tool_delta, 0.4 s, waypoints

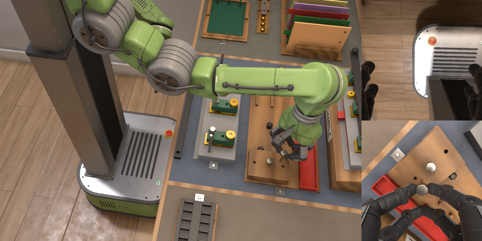R 267 785 445, 0 100 0, -65 0 76, 11, tips 18 -13 146, 18 14 146, -18 7 146, -18 -3 146. L -74 1090 954, 0 100 0, -16 0 -99, 126, tips 18 74 147, 18 -74 147, -18 -74 147, -18 74 147. Base. Camera 1692, -1 83 56, 100 1 0

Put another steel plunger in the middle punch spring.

R501646461500500500489t500519491i500474486m500472483r500528482 L500500500500500500500 B500500500
